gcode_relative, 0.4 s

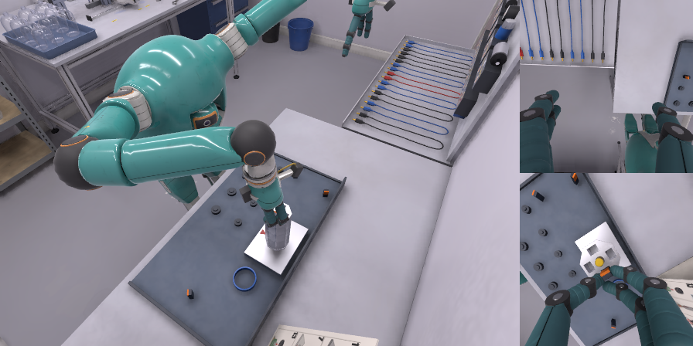R 562 -265 178, 7 12 -99, 88 -47 0, 1, tips 0 -11 145, 12 13 147, -12 2 144. L 485 348 301, 0 0 -100, 0 -100 0, 126, tips 0 75 145, 12 -74 147, -12 -74 147. Base. Camera 748 -564 728, -38 54 -76, 83 55 -2

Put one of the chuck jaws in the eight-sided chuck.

T1 G91 G1 X0.0 Y0.0 Z0.0 A0.0 B0.0 C0.0 S4.0
T1 M100 (thumb) 0.0 -8.4 2.9
T1 M100 (index) 0.0 11.9 3.6
T1 M100 (middle) 0.0 1.4 0.1
